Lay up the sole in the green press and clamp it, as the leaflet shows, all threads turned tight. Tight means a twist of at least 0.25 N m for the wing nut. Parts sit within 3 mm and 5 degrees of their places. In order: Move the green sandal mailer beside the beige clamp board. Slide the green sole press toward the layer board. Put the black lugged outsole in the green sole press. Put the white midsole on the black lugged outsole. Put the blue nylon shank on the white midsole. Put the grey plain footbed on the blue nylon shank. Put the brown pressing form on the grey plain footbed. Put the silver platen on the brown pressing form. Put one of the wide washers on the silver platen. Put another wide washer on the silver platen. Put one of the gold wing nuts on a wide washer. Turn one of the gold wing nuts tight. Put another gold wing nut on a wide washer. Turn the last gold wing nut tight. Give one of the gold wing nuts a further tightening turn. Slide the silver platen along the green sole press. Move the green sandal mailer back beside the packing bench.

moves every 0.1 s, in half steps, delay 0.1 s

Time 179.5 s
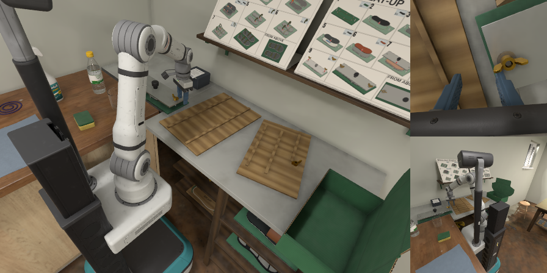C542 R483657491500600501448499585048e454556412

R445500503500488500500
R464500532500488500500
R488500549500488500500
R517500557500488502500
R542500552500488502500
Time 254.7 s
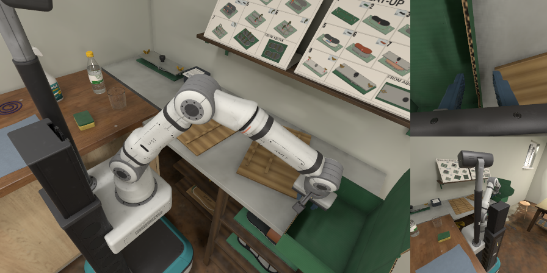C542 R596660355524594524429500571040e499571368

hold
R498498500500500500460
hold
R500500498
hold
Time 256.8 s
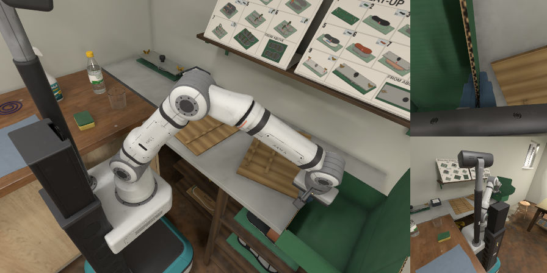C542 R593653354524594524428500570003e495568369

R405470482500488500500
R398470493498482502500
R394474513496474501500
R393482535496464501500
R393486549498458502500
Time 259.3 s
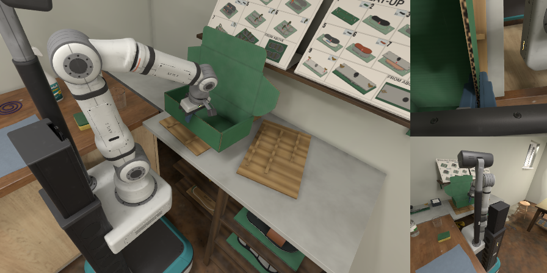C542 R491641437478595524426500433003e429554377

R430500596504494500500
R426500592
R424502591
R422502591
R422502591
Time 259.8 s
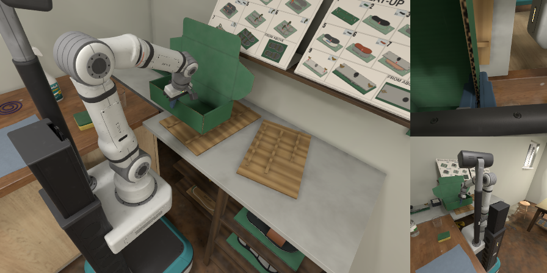C542 R473641460477594523429500429003e436553375

R424500591
R422502591
R422502591504498500500
R422502591
R422500591
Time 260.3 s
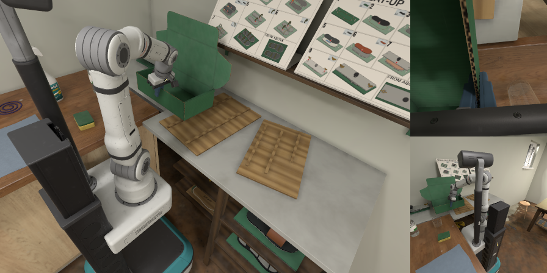C542 R454642483476594523430500429003e444552385

R420502591
R422502591
R422504591
R424504589
R426506590
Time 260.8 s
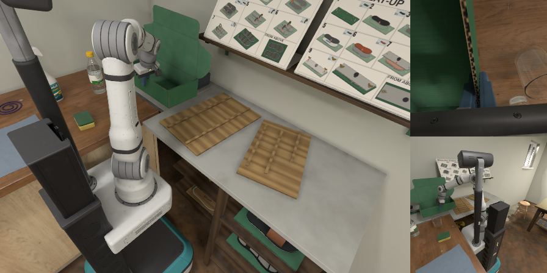C542 R434643505476594523430500429003e445554404

R431508586
R433510586
R435512585
R437512583
R440512581
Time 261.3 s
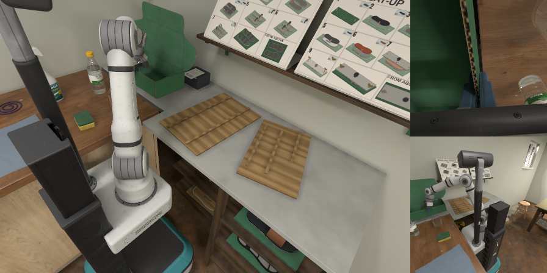C542 R417646526476594523430500428003e440560424

R442514581
R442514581
R442516579
R447520572
R454526565
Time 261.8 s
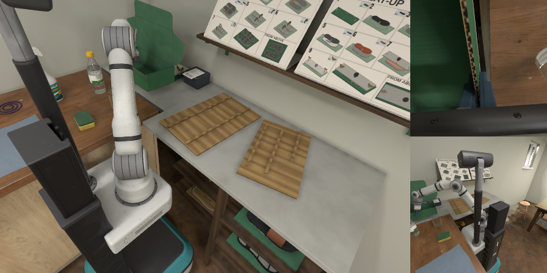C542 R403650546476594523430499428003e433571443

R468534546
R482540528
R495538511
R501532506
R502520502
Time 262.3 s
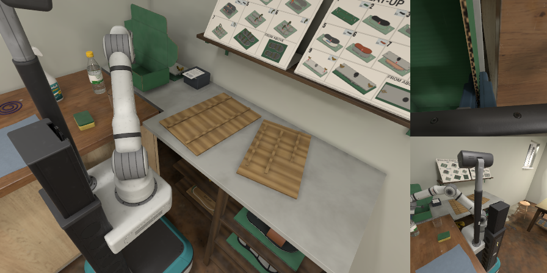C542 R396659556476594523430500428003e429581454

hold
hold
R500500500500500500500
hold
hold
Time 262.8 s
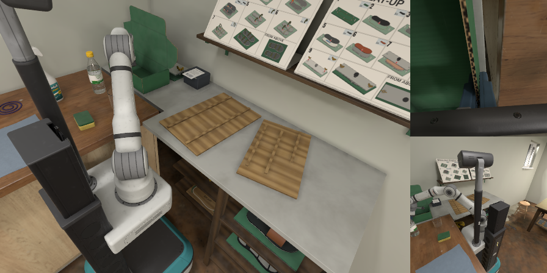C542 R396661557476594524430500429003e429581455

hold
R500500500500500500537
hold
hold
hold
hold
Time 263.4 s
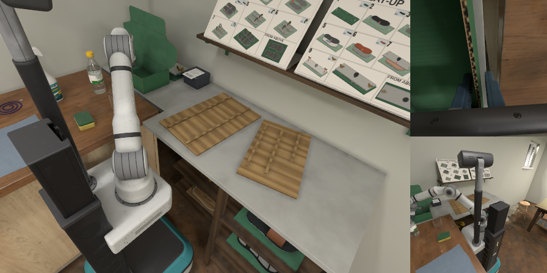C542 R396662557476594524430500428022e429581455

hold
R500496498
R505480495
R511458489
R518436482
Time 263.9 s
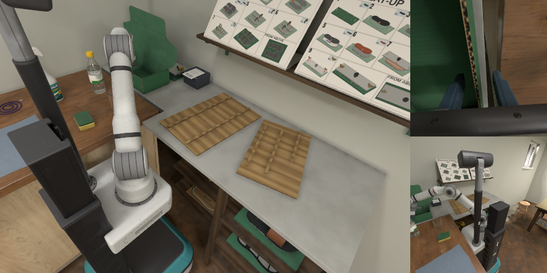C542 R396660557476594524430500428040e429581454

R521420478
R526414473
R530414469500500500540
R544430453
R558450437
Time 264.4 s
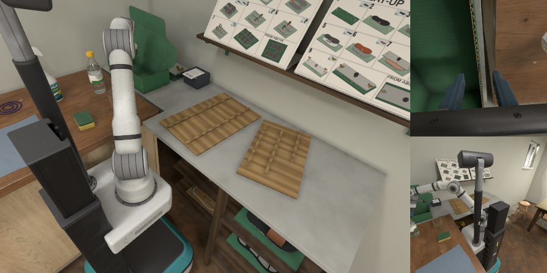C542 R402641551476594524430500428042e433573446

R570470422
R575482419
R575488417
R575488415
R575486417
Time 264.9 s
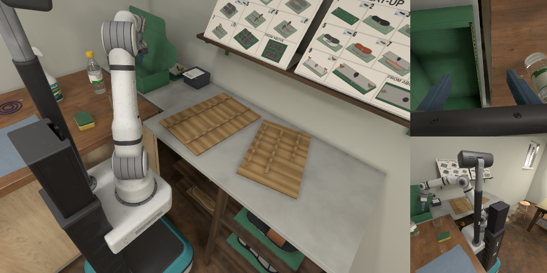C542 R419633532475594524430500429080e440561426

R572488420
R558490435
R542494451
R524496473
hold
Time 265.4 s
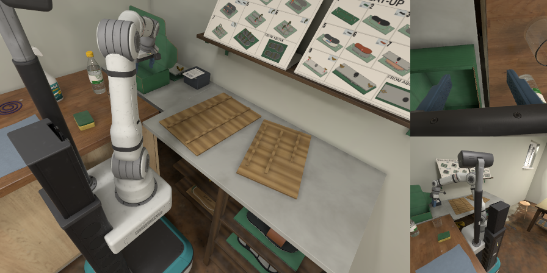C542 R435630514475594525430500429080e445555408

R502500498
hold
hold
hold
hold
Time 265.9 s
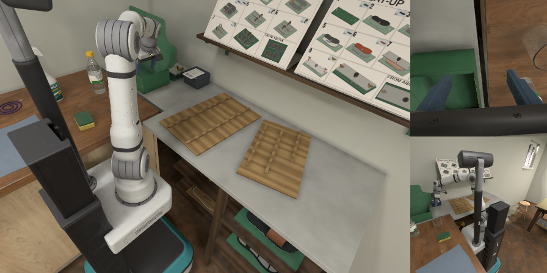C542 R436630513476594524430500428080e445555407

hold
hold
hold
hold
hold
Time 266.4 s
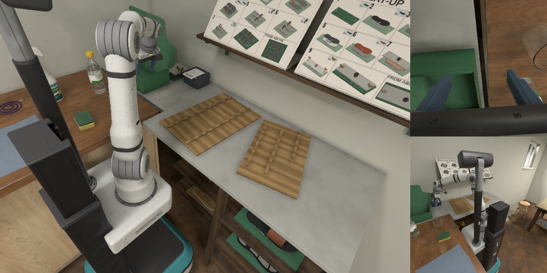C542 R436630513476594524430500428080e445555407

done
